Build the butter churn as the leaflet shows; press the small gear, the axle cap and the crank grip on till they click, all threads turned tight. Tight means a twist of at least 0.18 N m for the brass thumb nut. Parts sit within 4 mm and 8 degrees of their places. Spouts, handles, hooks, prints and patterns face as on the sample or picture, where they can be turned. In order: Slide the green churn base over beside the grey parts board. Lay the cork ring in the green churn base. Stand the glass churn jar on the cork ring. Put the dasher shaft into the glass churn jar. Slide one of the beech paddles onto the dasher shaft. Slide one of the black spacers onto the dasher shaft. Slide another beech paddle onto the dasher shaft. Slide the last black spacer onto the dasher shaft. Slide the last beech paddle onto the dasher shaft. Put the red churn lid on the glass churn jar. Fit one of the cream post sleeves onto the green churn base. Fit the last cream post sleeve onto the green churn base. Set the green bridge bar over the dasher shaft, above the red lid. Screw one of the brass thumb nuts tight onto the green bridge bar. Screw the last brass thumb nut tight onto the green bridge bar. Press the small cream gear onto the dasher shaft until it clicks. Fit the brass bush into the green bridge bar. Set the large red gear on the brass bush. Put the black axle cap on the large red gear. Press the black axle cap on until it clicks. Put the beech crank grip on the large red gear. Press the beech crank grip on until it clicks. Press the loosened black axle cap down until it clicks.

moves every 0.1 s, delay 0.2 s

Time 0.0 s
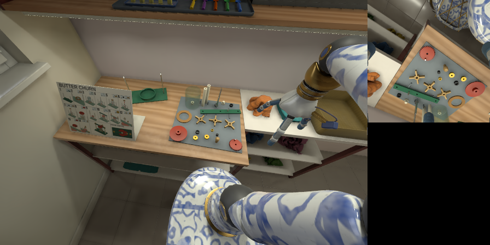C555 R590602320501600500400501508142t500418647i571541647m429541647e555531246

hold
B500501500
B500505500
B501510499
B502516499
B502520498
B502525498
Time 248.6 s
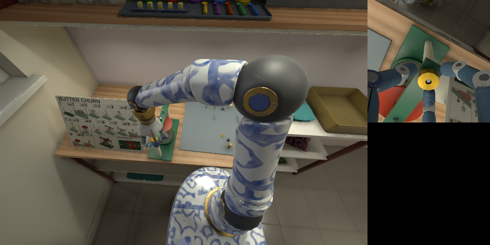C555 R474637324499600499400499491036t500474647i523513647m477514647e539537292

R500501500500446501500
R500500500500446501500
R501500500500447500500
R501500500500447500500e513512521
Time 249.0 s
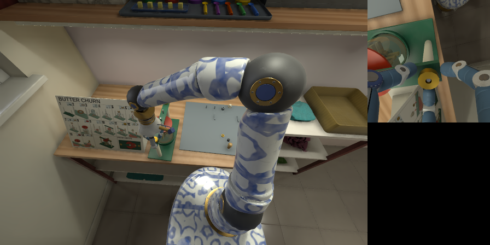C555 R474637324499600499440498420036t500474647i523513647m477514647e544540298

R500500500500447500500
R500500500500446500500
R500500500500446501500
R501500501500447501500
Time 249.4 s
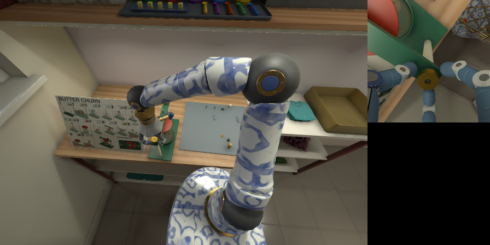C555 R474637324499600499518499402036t500474647i523513647m477514647e549545308

R501500500500447500500
R499500500500449500500t500503500i498499500m503498500
R499500500500462500500t500505500i496498500m505497500
R500500500500478500500t500505500i496498500m505497500
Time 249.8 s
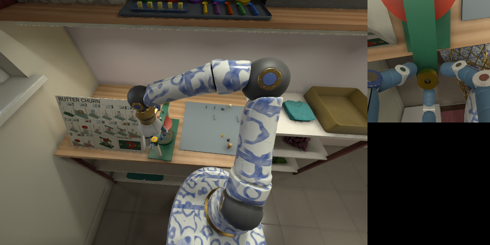C555 R474637324499600499584500446036t500474647i523513647m478514647e553554317

R500500500500491500500t500505500i496498500m504497500
R500500500500500500500t500501499i499499499m502498499
R500500500500509500500t500504498i495497498m506496497
R501500499500518500500t500505498i494497498m507496497
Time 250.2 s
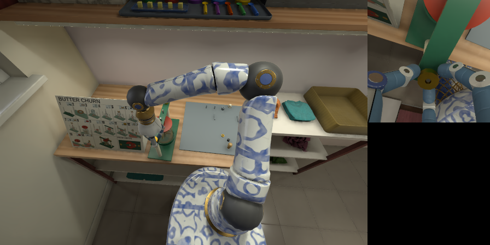C555 R474637325499600499596501472025t500479647i518511646m482511647e554556319

R500500500500532500500t500504499i496498499m505497498
R500499500500545500500i495498498m505496498
R500499500500550500500t500505498i494498497m506495497e493483481
R500500500500551500500t500506498i493497497m507493496
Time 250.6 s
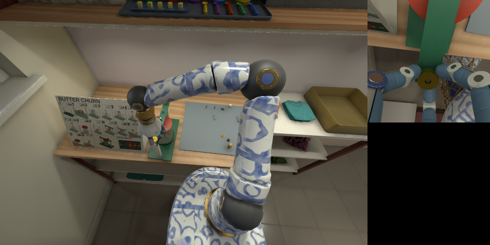C555 R474637324499600499579500439023t500480646i518509646m484511647e552550314

R500500500500551500500t500507497i492497496m508493495
R500499500500551500500i491496496m509492495
R500499500500551499500t500507497i490495496
R500499500500551499500
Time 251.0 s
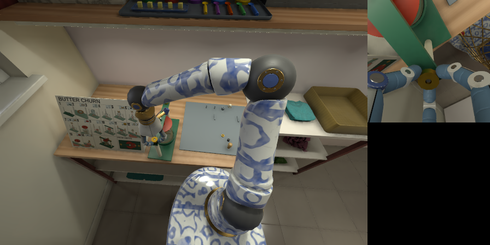C555 R474637324499600499513499401022t500481646i517509646m484510646e547543305

R500499500500551500500
R501499500500551500500
R501499500500551500500
R500499500500551500500
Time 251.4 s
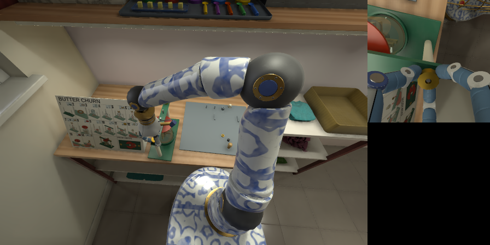C555 R474637324499600499439499421022t500481646i517509646m484510646e542539296

R500499500500551499500
R500499500500551499500
R501499500500551500500
R501499500500551500500
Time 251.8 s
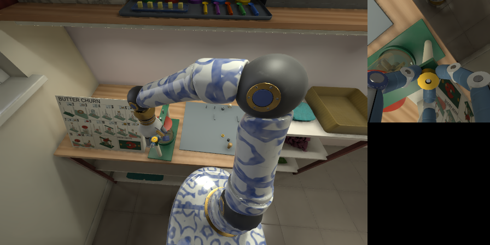C555 R474637324499600499400499498022t500481646i517509646m484510646e538536290

R501499499500551500500
R501499499500551500500
R501498499499551500500i490496495m508491495
R500498499499551500500
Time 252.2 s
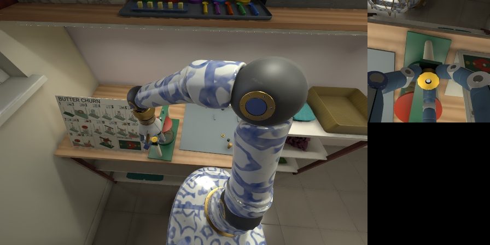C555 R474637324499600500421499562022t500481646i517510646m484511646e536535286

R501499499500551499500
R501499499500552499500
R501498499500551500500
R501498499500551500500
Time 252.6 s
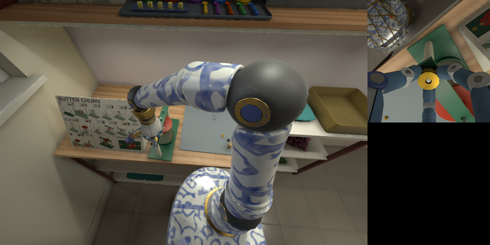C555 R474637325499600499489500599022t500481646i517510646m484510646e533535284

R500498499499551500500
R500498499499551499500
R500498498500551499500
R500498498500551500500
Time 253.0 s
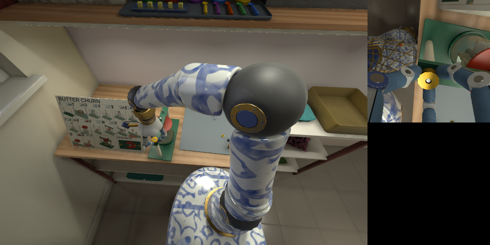C555 R474637325499600499563502578022t500481646i517510646m484510646e532534282

R500498498500551500500
R500498498500551499500
R500498499499551499500i490494495
R500498499499547500500
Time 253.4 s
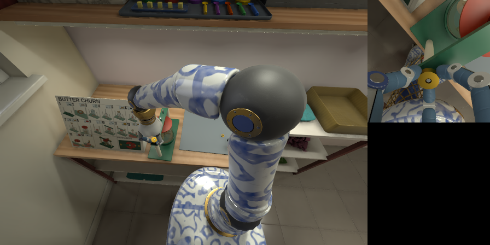C555 R474637325499600500600501500022t500481646i517510646m484510646e531534280

R499498499500529500500
hold
hold
hold
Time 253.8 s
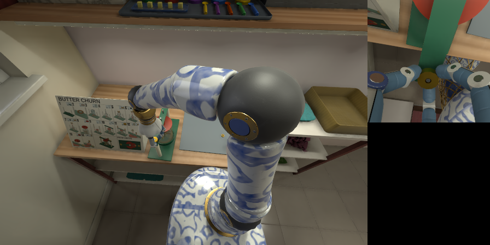C555 R474637325499600499590501456022t500481646i517509646m484510646e530534280

Rt500504499i495497498m504496498
R499498499500498500500t500501500i499500500m501500500
R500498499500492500500t500499500i501500500m499500500
R500498499500484500500t500498500i501501500m498500500
R500498499500469500500t500498499i501501499m498501499
